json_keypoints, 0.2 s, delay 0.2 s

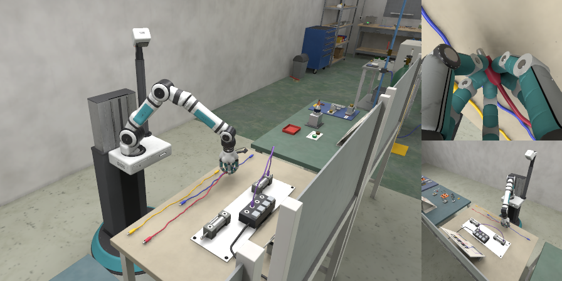R 571 269 52, -1 15 -99, 2 -99 -15, 17, tips 0 -20 144, 14 -5 147, 11 12 145, -9 10 146, -11 -4 147. Base. Camera 1399 -951 1009, -55 69 -46, 77 64 3
{"arm": {"points": [572.0, 251.5, 171.1, 570.7, 287.5, 55.2, 571.5, 250.9, 49.7], "thumb": [0.0, -20.0, 144.0], "index": [13.6, -5.0, 146.7], "middle": [11.0, 11.9, 145.0], "ring": [-9.5, 9.6, 145.6], "little": [-10.7, -4.3, 146.6]}, "base": [0.0, 0.0, 0.000]}

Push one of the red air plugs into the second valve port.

{"arm": {"points": [572.2, 251.7, 182.1, 570.9, 280.5, 65.0, 571.4, 258.2, 61.7], "thumb": [0.0, -6.6, 136.4], "index": [-12.6, 3.8, 127.1], "middle": [-5.1, -6.9, 128.6], "ring": [7.2, -10.3, 127.6], "little": [15.4, 4.5, 127.2]}, "base": [0.0, 0.2, 0.000]}
